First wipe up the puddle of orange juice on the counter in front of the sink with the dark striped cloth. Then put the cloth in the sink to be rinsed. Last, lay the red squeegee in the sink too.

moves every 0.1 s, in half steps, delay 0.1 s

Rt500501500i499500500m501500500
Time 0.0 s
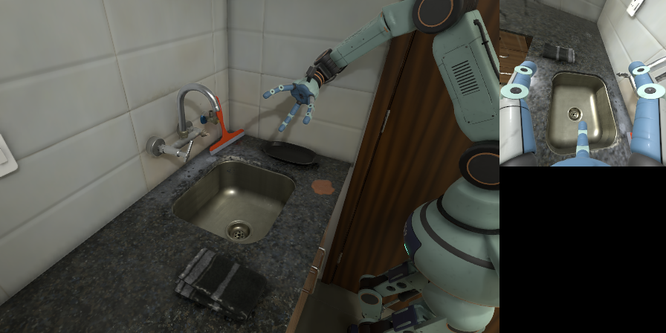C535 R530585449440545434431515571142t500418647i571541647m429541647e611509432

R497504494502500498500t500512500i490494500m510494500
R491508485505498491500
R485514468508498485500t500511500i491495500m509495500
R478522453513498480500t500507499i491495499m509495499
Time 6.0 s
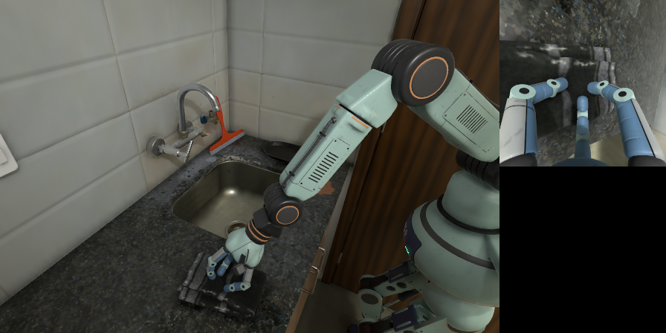C535 R488651353445582483436472572026t500468645i515508647m487508646e574531379

R501510506t500509502i496498500m502498501
R501508506t500507501i496498500m503497501
Rt500503501i496498500m503497501
Rt500504500i495497500m503496500
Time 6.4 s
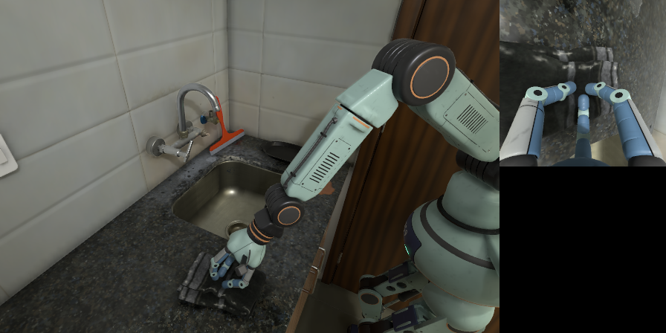C535 R489652354445582484436472572012t500481646i510506647m491507647e574531379

Rt500504501m504496500
Ri495497500m504496500
Rt500504501i495497500m504496500
R498506502t500505500i494497499m505495499
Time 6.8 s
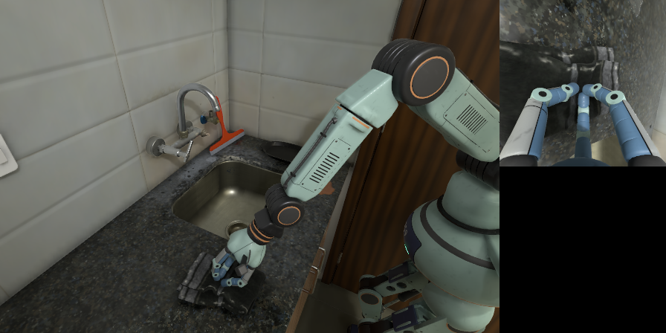C535 R489652354445582484436471572004t500485647i507503648m494505648e574531379

Rt500505500i494497499m506495499
Rt500506500i494497499
Rt500513493i482490488m517489488
R498508502t500525485i468482473m531480473
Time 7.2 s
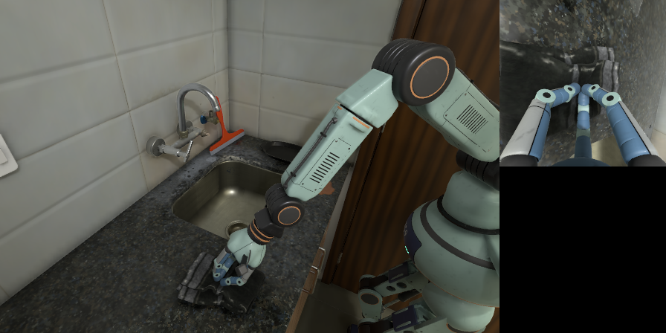C535 R489652354445582484436471572001t500487648i506503649m495505649e574531379

Rt500534476i459477457m540475457
hold
R500506500t500533477
hold
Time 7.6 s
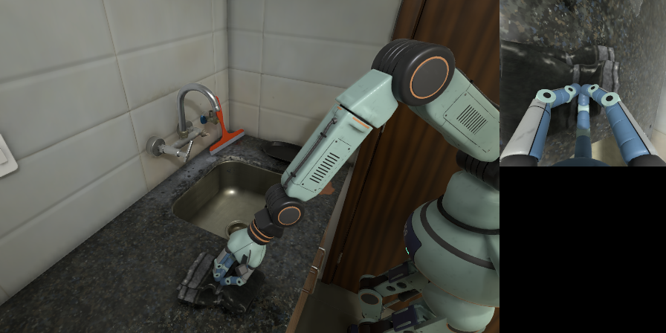C535 R489652354445582484436471572000t500488647i505502649m496504648e574531379

hold
R494492499502498498500
R489482498501498494500t500532477i460478459m538476459
R485472496503498491500t500517488i475486477m524484477
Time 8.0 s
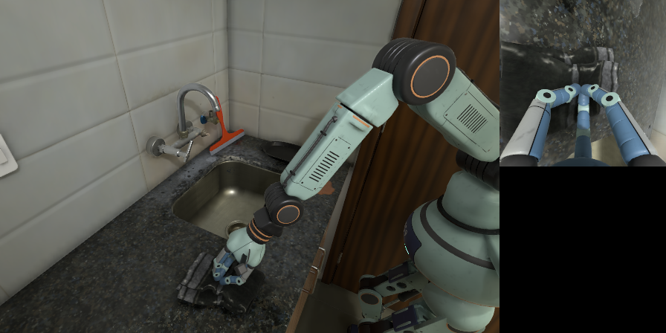C535 R488650354447583484435472571000t500488647i505502649m496504648e574531379

R485466496503498491500t500486499i505504496m493502496
R487466496503498493500t500465500i532520499m466518499
R489476498503498493500t500463501i540525499m458523499
R494488499t500470499
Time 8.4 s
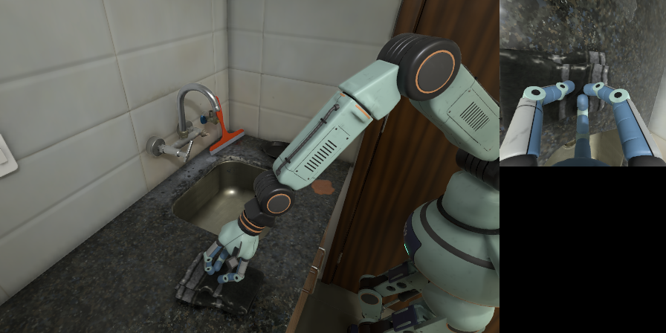C535 R485644353452586485433474569050t500461648i526515648m474515648e576529379

Rt500488499i519511499m482511499
Ri506504499
Rm499501500
R500502500t500501500i498499500m502499500
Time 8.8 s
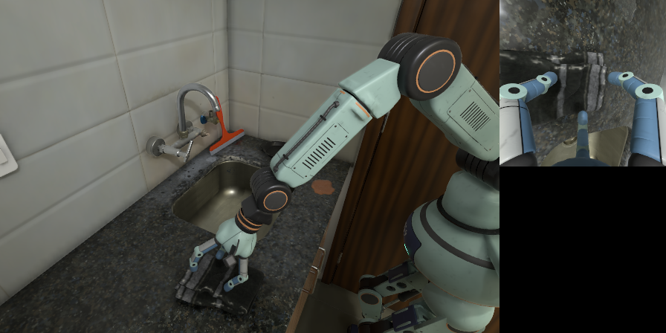C535 R485643353452587485432475569086t500449646i544526647m456526647e576529379

R500514500i499500500m500499500
R500528500i499499500m501499500
R500534500t500505500i494496500m506497500
R500534500t500501500i499499500m501500500
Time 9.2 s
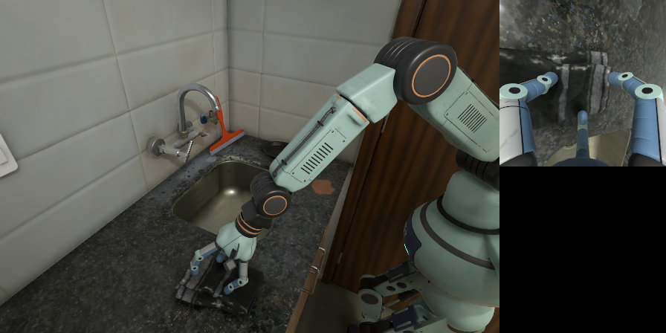C535 R485647353452587485432475569084t500449646i543525647m457525647e574531379

R500532500t500508500i490494499m510494499
R500526500t500516498i482490496m518489496
R500520500t500521496i475486493m524484493
R500512502t500517497m518487495
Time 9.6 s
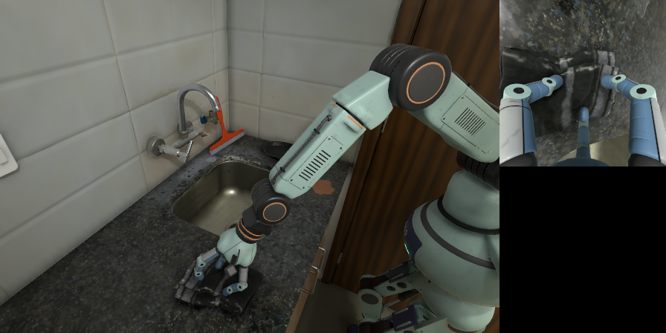C535 R485651352452587484432475569047t500466644i526515644m474517643e572534378

R501506504t500509499i491495498m509493498
R501506506t500503501i499499501m501498501
R501506504t500498502i505503504m496502503
R503506504t500493503i510506504m490505504
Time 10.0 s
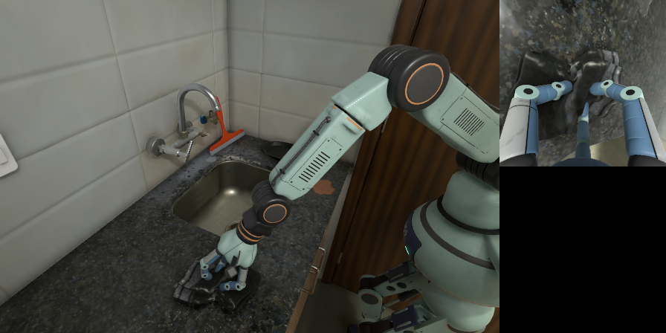C535 R485652353452586485432475569030t500474643i518510642m482511642e572534378

R503508504t500489503i513508504m487507504
Rt500492503i509505503m489505503
R504512501t500491504m490503503
R504512501t500494503i500500501m495500502
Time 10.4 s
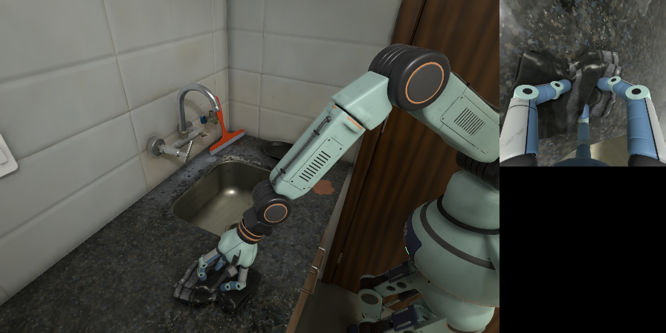C535 R486652353452586485433475569046t500471644i529517646m475517645e572533378

R507512503t500504500i488493496m508493498
Rt500514495i476486489m521486491
Rt500524489i465480479m532479480
R502510502t500524488i469482480m530480479
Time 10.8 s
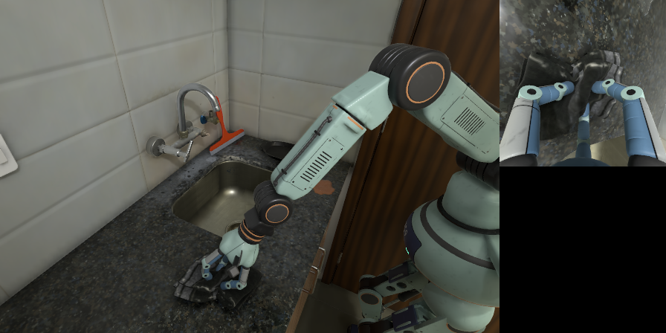C535 R487653353452587485432475569016t500481642i512507639m487510641e572534378

Ri479488487m524484483
R503508504t500519492i481489489m523485485
Rt500520490i479488486m525484482
R505510503t500521489i478488485m525484481
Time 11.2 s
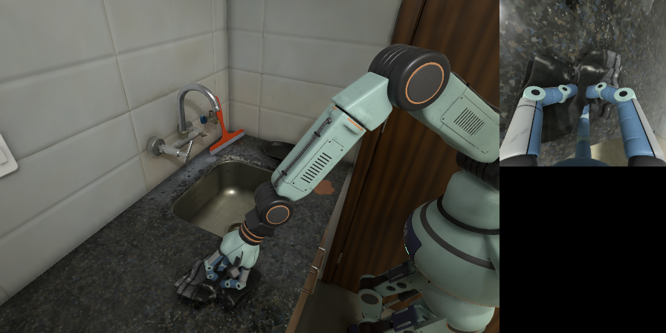C535 R487653353452586485432475569012t500483642i510505640m488509642e573533378

R505512503t500523488i477487483m527483479
hold
R505512503t500522487i476486482m527482478
R505512505t500523487m528481478
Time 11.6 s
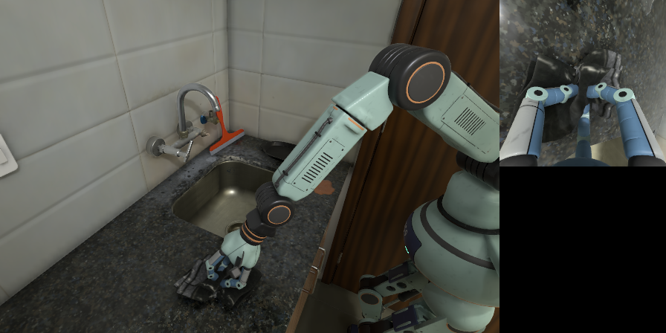C535 R487653353452586485433475569012t500485643i509506641m489510643e573533378

Ri476485481m528481477
R505512503
R505512503
R505512505t500523486i475485480
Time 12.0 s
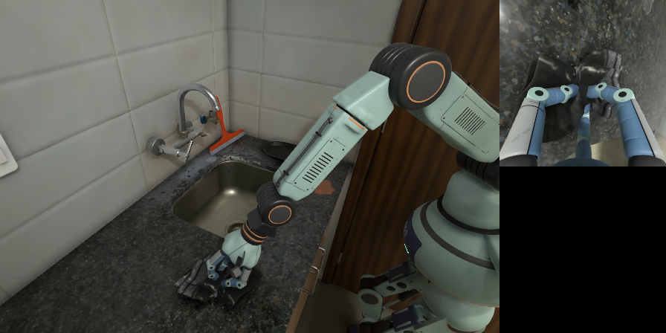C535 R488653353452586485433474569011t500485643i509507641m489510643e573533379

R505510505
R505510503
hold
hold
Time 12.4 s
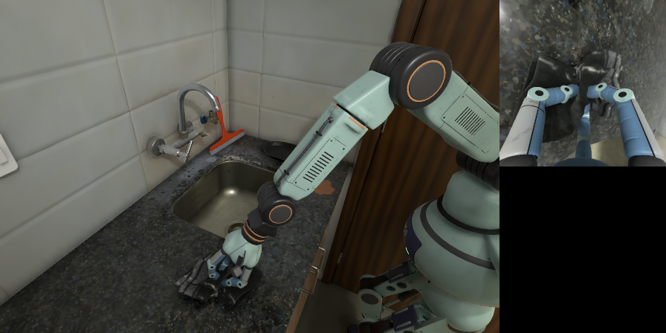C535 R488653354452586485433475569011t500485643i509507641m489510643e573533379

R505488505500500500500
R512472510
R517446519500502502500
R523422527501504504500i475485480m529481476
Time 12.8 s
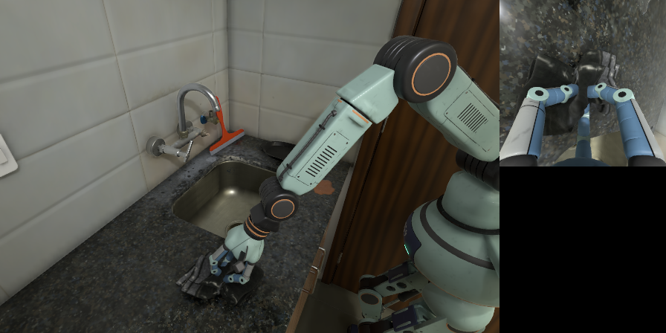C535 R490647356451586485433474570011t500485643i509506641m489509643e577527380

R530410534501504504500
R535412541500504502500
R543416550500506500500
R550428558500508500500
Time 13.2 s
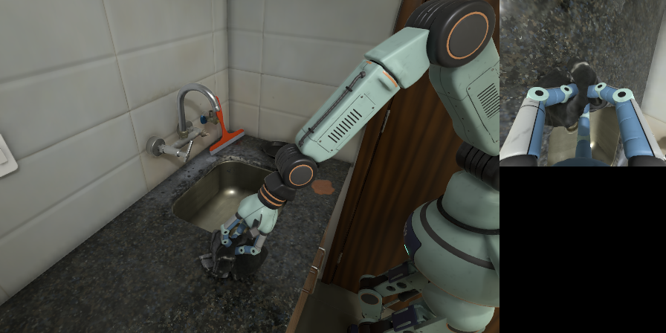C535 R498627365448585487437473572011t500485643i509506641m489509643e590512386

R558442567502512500500t500524485
R563454573502512498500
R565470576501514496500i474485479m529480475
R568482580503516493500
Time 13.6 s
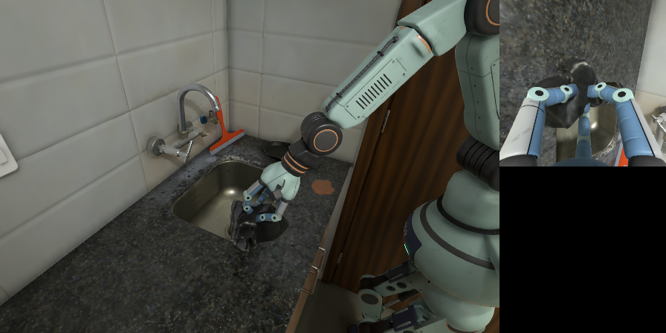C535 R511617380448585492443473578011t500485643i510506641m489510643e605502392

R570492581503516493500
R568498582503516493500
R568500582503518493500
R571502583503520491500
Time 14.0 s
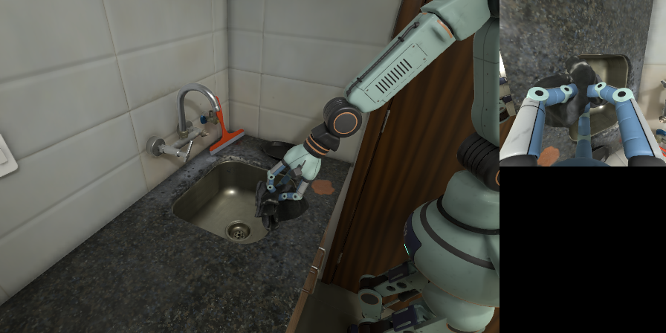C535 R527616397451587500452473584011t500485643i510505642m490510644e616497396

R569504584503520493500
R566506582503522493500
R566514580503522493500
R564522579503522493500
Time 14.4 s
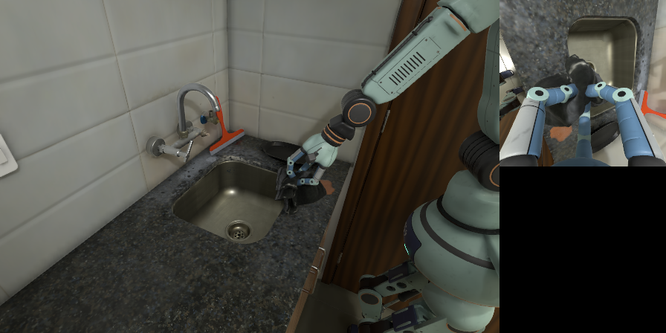C535 R541617414455589508464474590011t500485643i510505642m491510644e624494398

R562532577501522492500
R557540572501522492500
R554550566500522490500i473486479
R549558561500520490500
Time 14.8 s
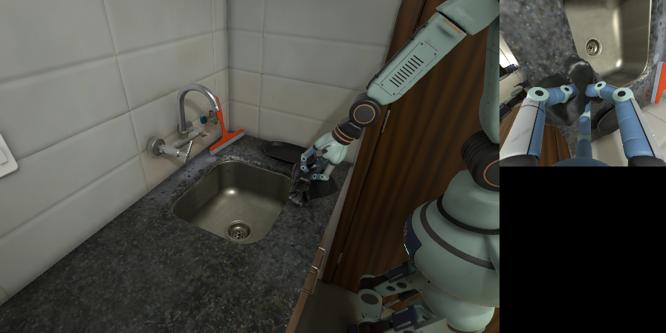C535 R554626429463592515477476594011t500485643i511504641m491510644e622495402

R544564558500518490500
R539568554498516490500
R536568547499514492500
R533568541499512492500
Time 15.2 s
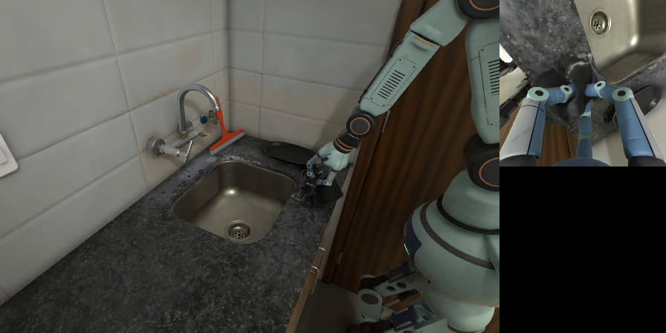C535 R563640439471594517487478597011t500485643i511504642m492511643e610501411

R526554532499510494500t500525485
R518536521499506496500
R510518511
R503506504500502500500
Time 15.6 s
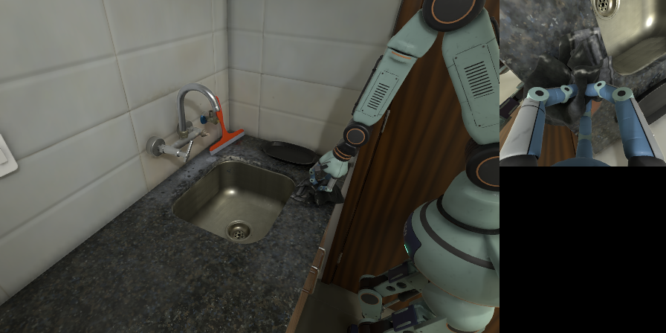C535 R567649443475595518491480597011t500485643i511504642m493511643e604506417

hold
hold
hold
R505502503
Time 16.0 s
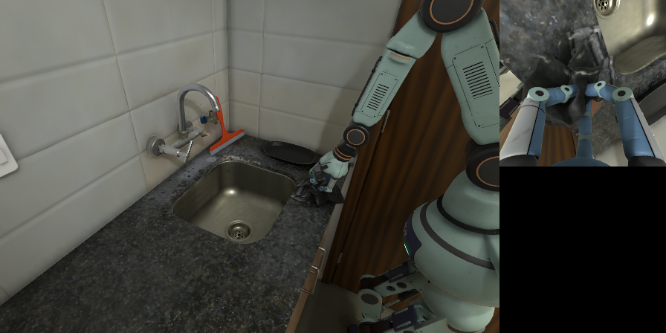C535 R567649443474595518491480597011t500485643i511504642m493511643e604506417

R519504507502504500500
R537506514502510498500
R550504534502516498500
R552504556502520498500
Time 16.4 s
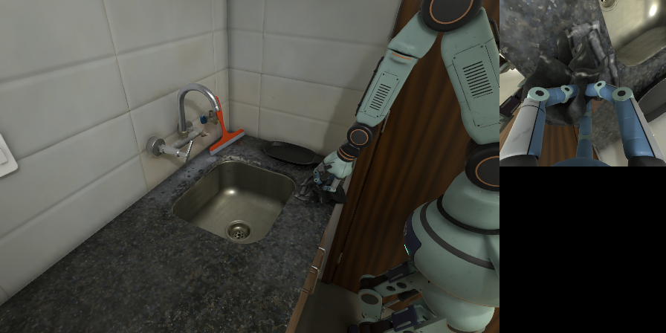C535 R573649447476595520497479598011t500485643i511503642m493511643e606506419

R547506573502524498500
R538506581504524497500
R521502580504520497500m525478475
R508502572502516498500
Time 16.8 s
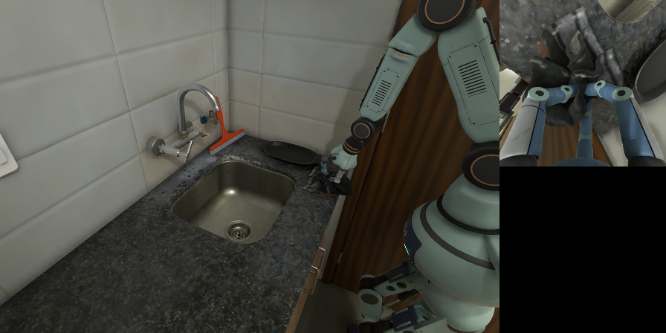C535 R581650463481595525513478597011t500485643i512503642m494511643e609507426

R490504550
R474504529502500500500
R461504496500492502500
R453504471500486502500
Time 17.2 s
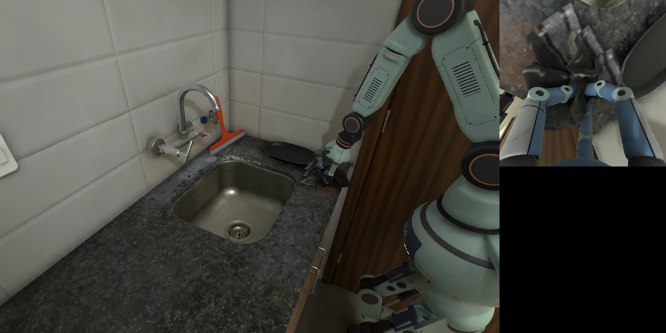C535 R576650468481595525513477596011t500485643i512503642m494511643e607510428

R453504447498482502500
R454504429498480502500
R464506419498478500500
R479506420498480500500i471487478
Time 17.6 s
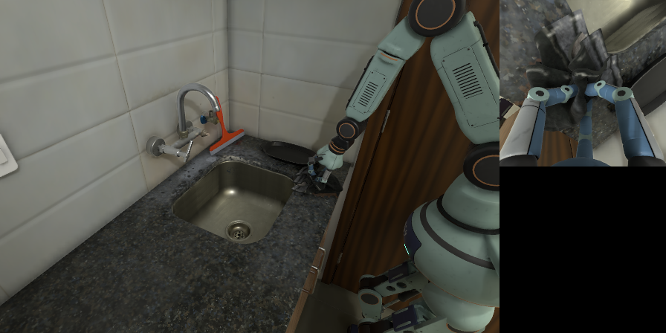C535 R566651455477595521499478598010t500485644i511503642m493511643e603509422

R495504432498486502500
R511504447498490500500
R528504475498498500500
R541504501500506500500
